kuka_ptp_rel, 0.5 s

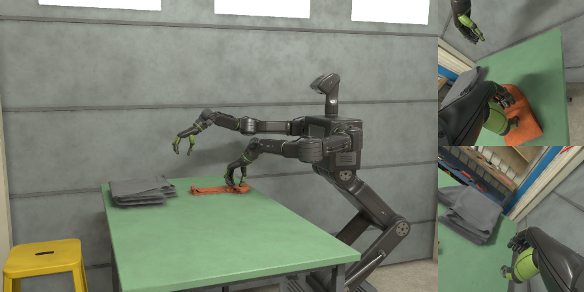R joints 89 25 -71 58 56 -64 31, 727 -187 978, 17 2 -98, 98 3 17, 40, tips 15 19 125, 21 74 126, 4 74 125, -13 75 122, -28 76 109. L joints 88 34 -92 103 67 -52 32, 510 26 855, 3 -2 -100, -71 70 -4, 25, tips 15 -27 124, 21 -67 125, 4 -67 125, -13 -68 122, -27 -69 109. Torso joints 317. Base. Camera 1027 1826 1329, -23 -96 -16, -97 23 0

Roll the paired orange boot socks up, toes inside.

R: PTP_REL {A1 -0.16, A2 0.03, A3 -0.04, A4 0.03, A5 -0.07, A6 0.15, A7 0.06}
R: GRIP(39.6)
L: PTP_REL {A1 -1.64, A2 4.68, A3 1.53, A4 6.04, A5 -7.48, A6 4.48, A7 4.66}
L: GRIP(32.2)
L: SET_thumb({thumb_x -0.2, thumb_y 3.4, thumb_z 0.0})
L: SET_index({index_x 0.0, index_y -2.1, index_z 0.0})
L: SET_middle({middle_x 0.0, middle_y -2.1, middle_z 0.0})
L: SET_ring({ring_x 0.0, ring_y -2.1, ring_z 0.0})
L: SET_little({little_x 0.0, little_y -2.0, little_z 0.0})
SET_torso({t1 1.5})
